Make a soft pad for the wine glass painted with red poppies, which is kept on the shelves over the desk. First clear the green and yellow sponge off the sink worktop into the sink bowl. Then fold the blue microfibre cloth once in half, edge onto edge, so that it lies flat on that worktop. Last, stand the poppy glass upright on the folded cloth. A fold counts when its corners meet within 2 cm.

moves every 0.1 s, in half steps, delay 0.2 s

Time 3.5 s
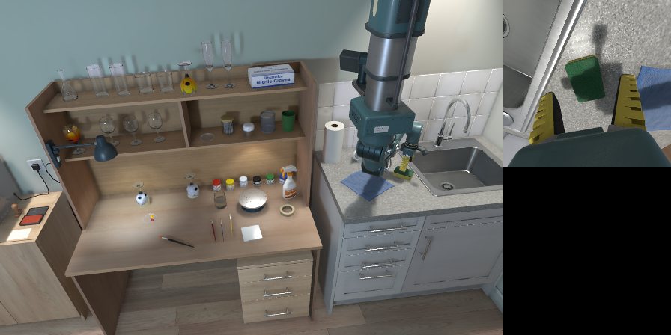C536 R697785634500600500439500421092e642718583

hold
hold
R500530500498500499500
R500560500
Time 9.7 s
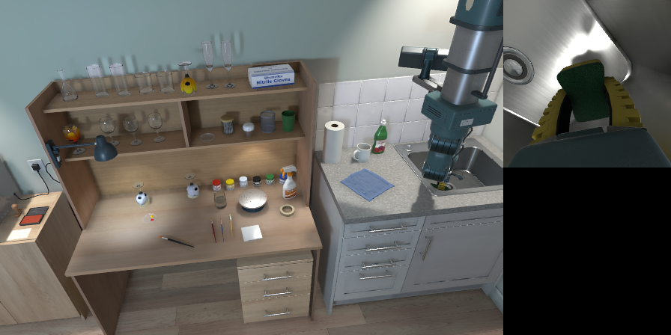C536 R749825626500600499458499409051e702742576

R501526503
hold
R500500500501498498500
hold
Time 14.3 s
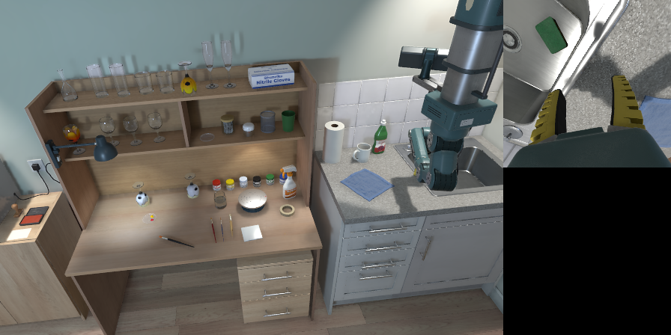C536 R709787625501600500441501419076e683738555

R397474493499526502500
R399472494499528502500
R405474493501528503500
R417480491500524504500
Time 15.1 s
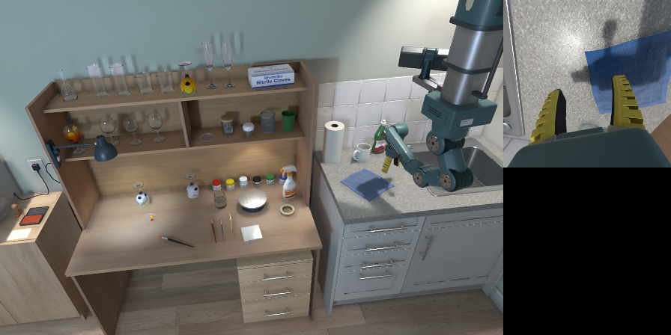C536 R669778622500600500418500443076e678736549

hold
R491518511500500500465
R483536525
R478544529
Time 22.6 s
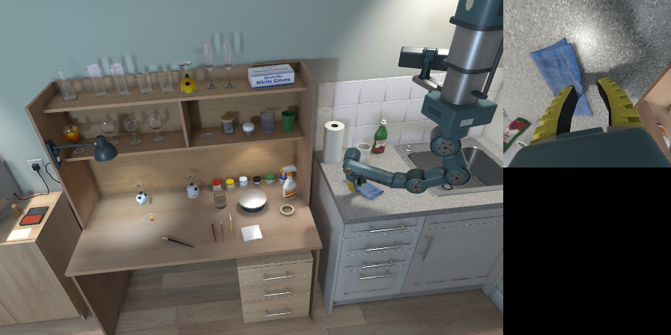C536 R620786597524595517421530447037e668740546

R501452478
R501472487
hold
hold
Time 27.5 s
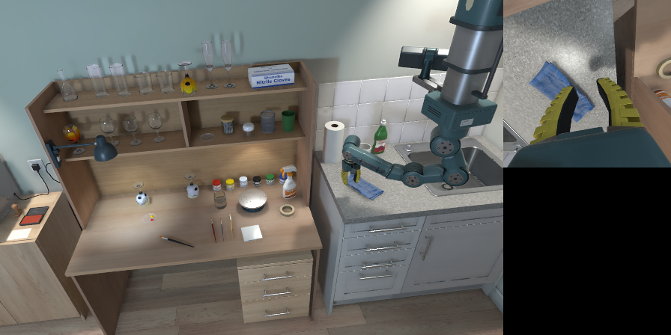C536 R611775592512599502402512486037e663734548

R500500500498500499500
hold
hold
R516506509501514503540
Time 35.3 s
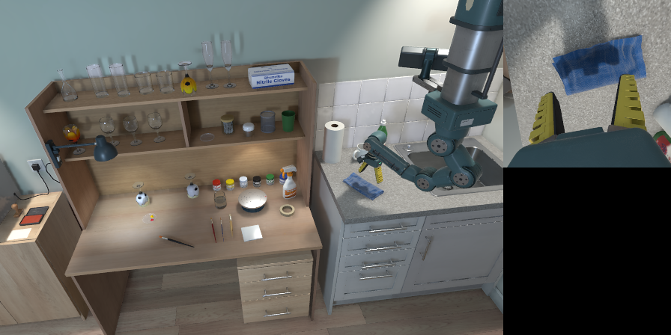C536 R639779606499600500444500583092e678737544

R487516490502508501500
R473530482502514501500
R465538477502516501500
R463540476502518501500
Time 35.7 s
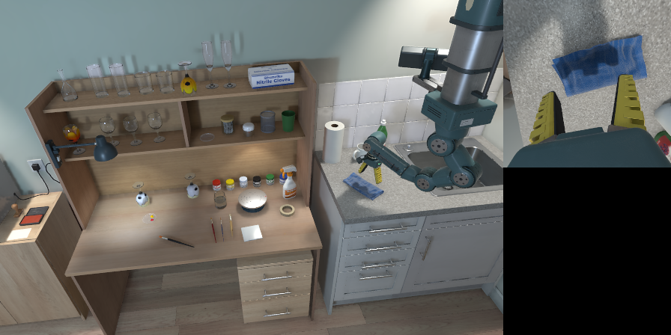C536 R638781606500600500447500585085e678737544

R465542477503518502500
R470544480503518502500
R480542486501512503500
R491538492
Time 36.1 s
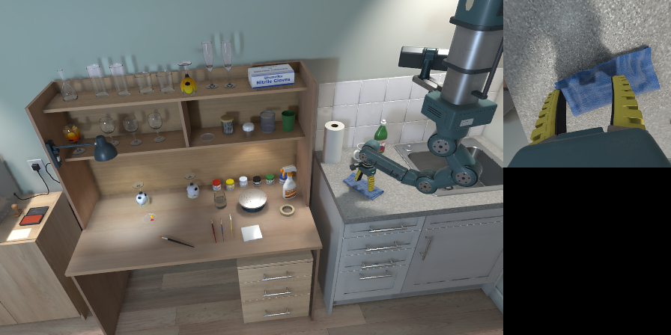C536 R630789601499600502458498591076e679739542

R498532496
R499522497
R501512498
hold
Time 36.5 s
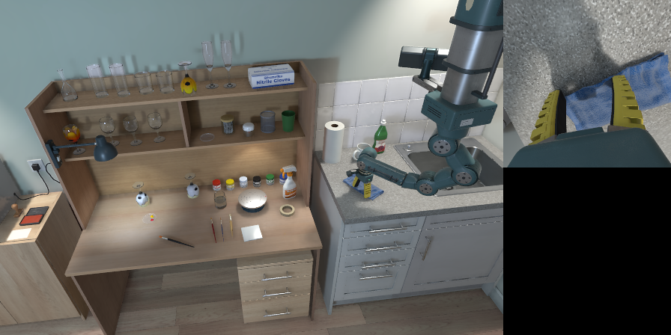C536 R628798599499600502463497593076e679741542

hold
R502502497500496500514
R506504494500494500500
R507506492500494500500
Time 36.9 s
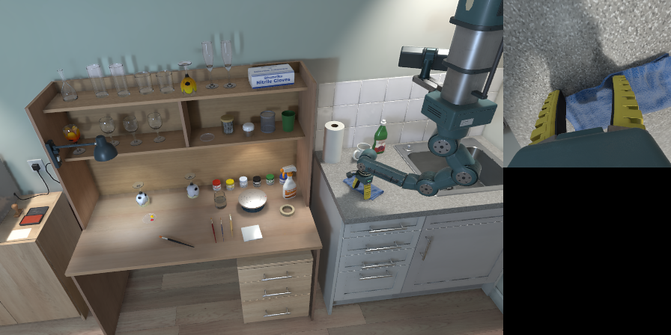C536 R628799598498600503463497593076e679742542

R506504494500494500500
hold
hold
hold
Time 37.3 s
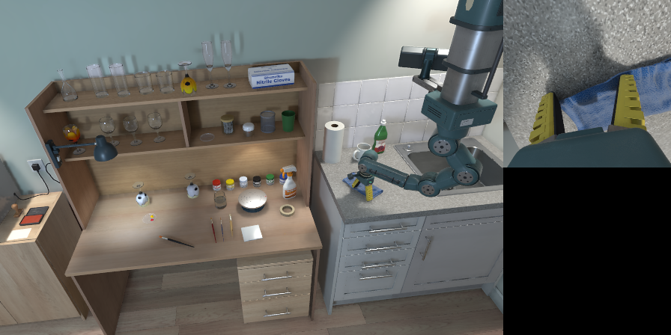C536 R629800597498600503459497591091e681742541

R500476500
R503450502498498499500
R519432511498488499500
R537428520498478496500
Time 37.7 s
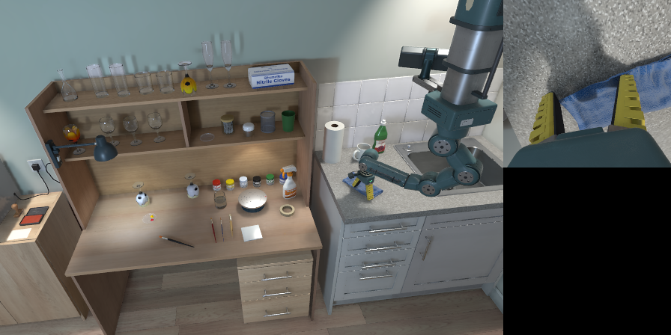C536 R629796597498600503458497591090e681741541

R547434523496472495500
R542446523495474497500
R527470513497484498500
R509490505
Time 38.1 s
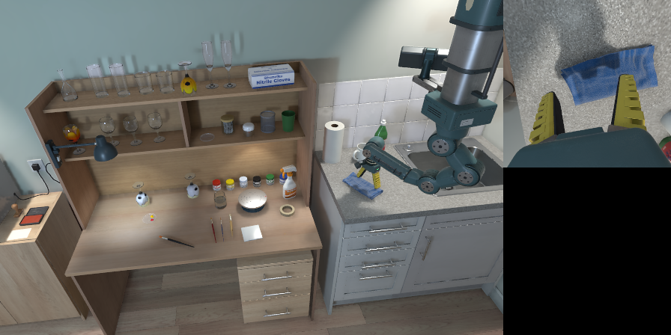C536 R637782601500600500444499583090e680738541

hold
hold
hold
R483516493503502502500
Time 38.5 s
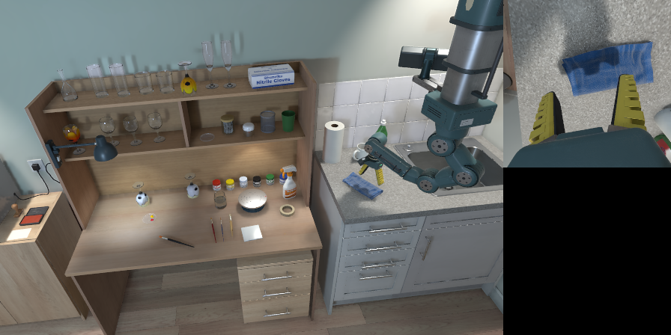C536 R639779602500600499440501580090e680737542

R469530486505504503500
R462538482505504503500
R460540486507504504500
R462542485507504504500
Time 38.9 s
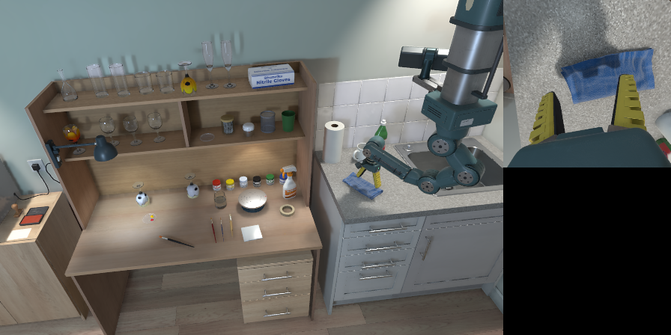C536 R635784600499600502442498581090e680738541

R468544484505504503500
R481544489502502504500
R496540495
R504530498
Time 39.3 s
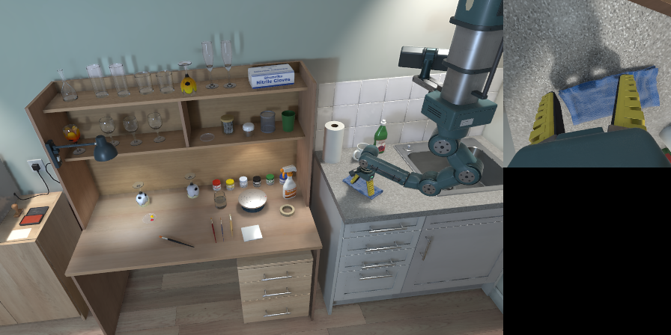C536 R628792597498600506444494583090e681741541

R504522498
R503512499
hold
hold
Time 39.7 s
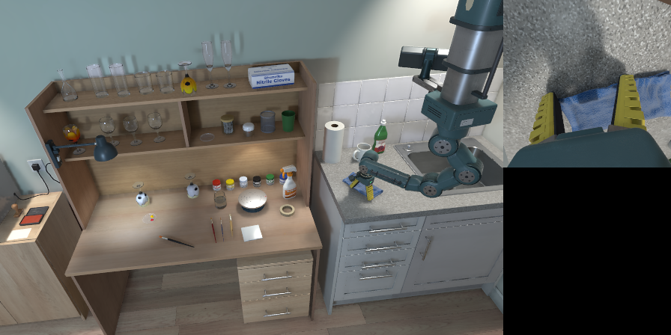C536 R627799596496600506444493583090e682742540

hold
R500486500
R500470500
R500460500
R501462498
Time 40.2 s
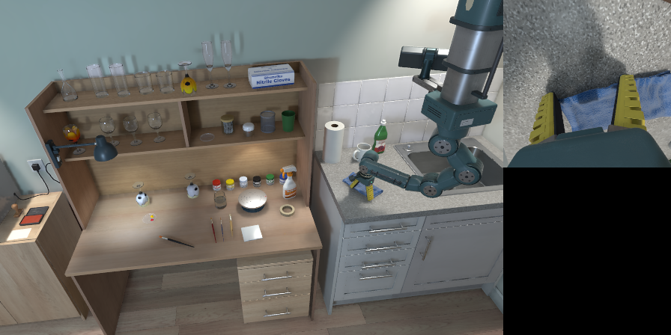C536 R628798596496600506444493583090e682742540

R501476498
R500490500
hold
hold
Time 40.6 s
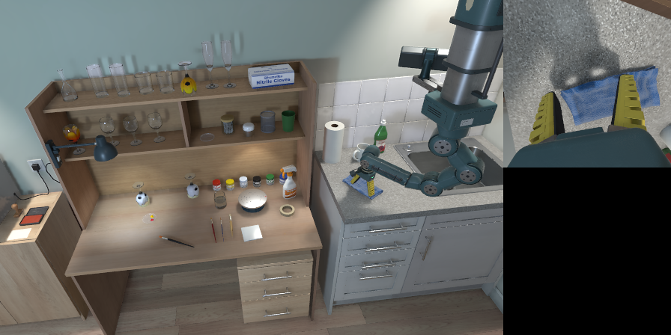C536 R628791596496600506444493583090e682741540

R513486505498500499460
R528472507497498498460
R536460510495496497460
R541458510494496494460
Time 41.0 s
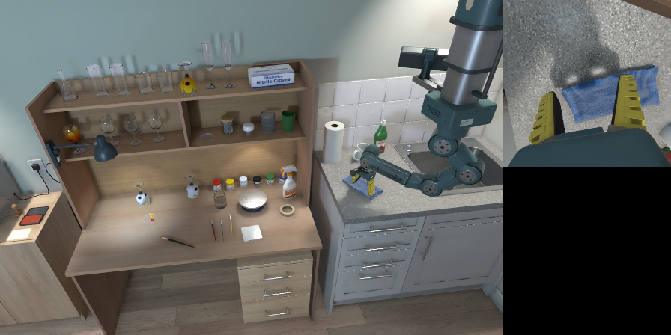C536 R629789597497600506444493583090e682740540

R538458511494496494466
R533466508496496495500
R519480504497498498500
hold
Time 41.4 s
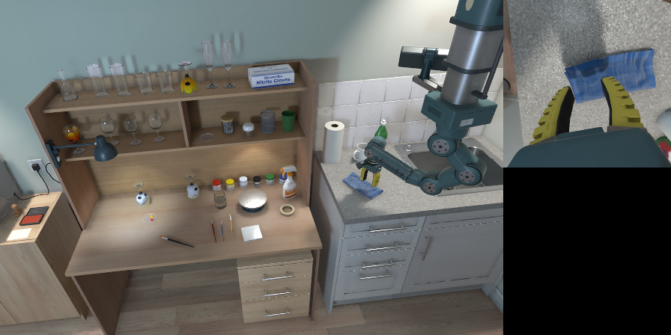C536 R637781599499600502442498581043e682738540

R500500500
hold
hold
R500494500
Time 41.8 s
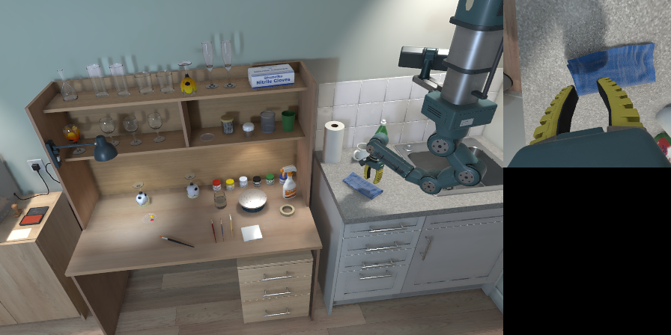C536 R639778599500600500441500581037e682737540

R500484500e500490500
R500472500e499478502
R500462500e499470502
R500464500e499470502
R500470500e500472500
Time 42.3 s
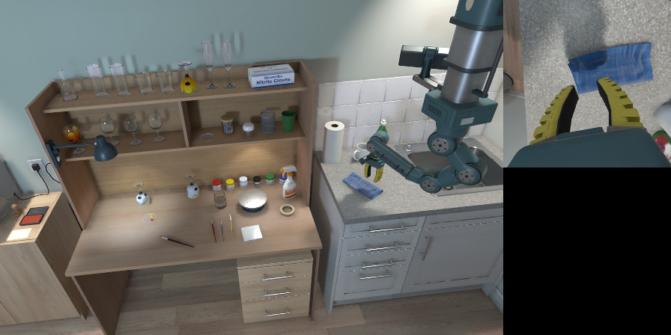C536 R639776599500600500441500581037e681735540

R500474500e500474500
R500474500e500474500
R500476500e500474500
R500476500e500474500
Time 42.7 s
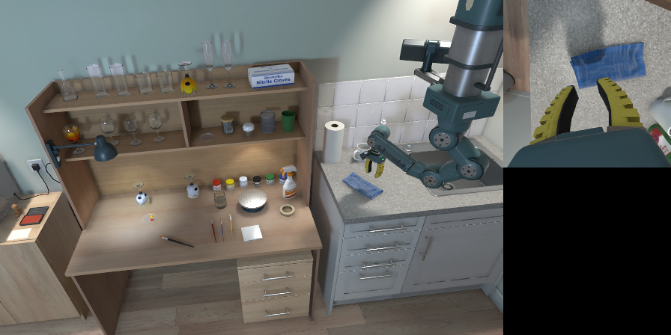C536 R639768599500600500441500581037e681729540

R500474500e500474500
R500472500e500474500
R500474500e500474500
R500474500e500474500
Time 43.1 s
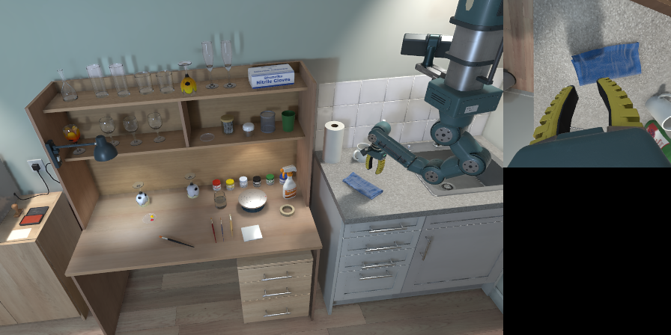C536 R639763599500600500441500581037e681723540

R500476500e500474500
R500474500e500474500
R500476500e500474500
R500474500e500474500
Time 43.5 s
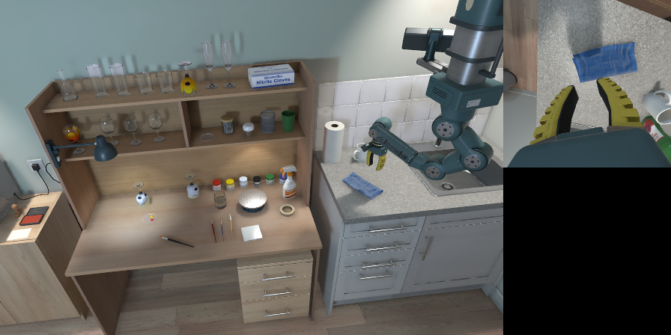C536 R639757599500600500441500581037e681718540

R500476500e500476500
R500474500e500476500
R500476500e500476500
R500478500e500476500
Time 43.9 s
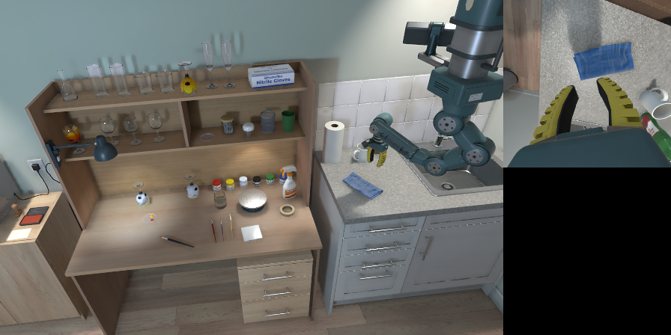C536 R639751599500600500441500581037e681712540

R500478500e500476500
R500474500e500476500
R500476500e500476500
R500478500e500476500
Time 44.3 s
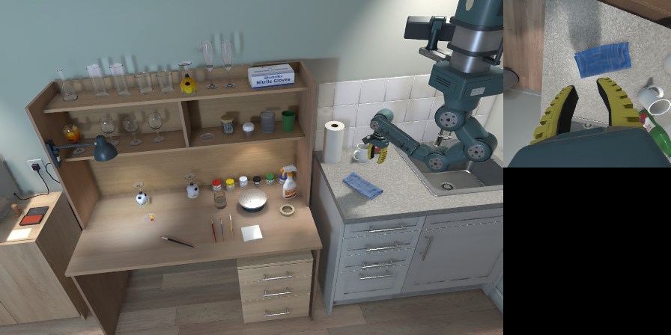C536 R639746599500600500441500581037e681707540

R500478500e500476500
R500476500e500476500
R500476500e500476500
R500476500e500476500
